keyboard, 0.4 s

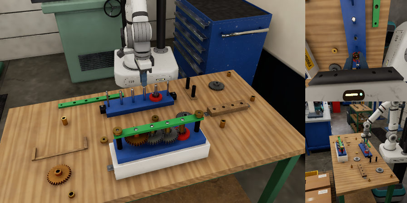R -45 595 872, 0 100 0, -28 0 96, 19. Base. Camera 724, -1 63 78, 100 1 0

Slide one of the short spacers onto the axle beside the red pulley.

> d1 f11 w2 x19
